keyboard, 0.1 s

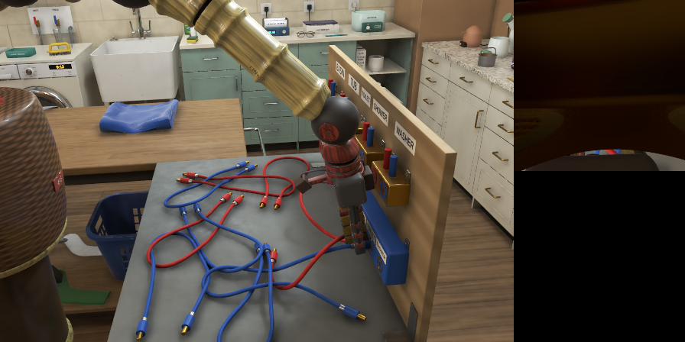R 182 549 793, 21 97 11, 5 10 -99, 16. Base. Camera 664, -2 44 90, 100 4 0

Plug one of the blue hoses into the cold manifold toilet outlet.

> d2 f1 w2 k4 l1 x16
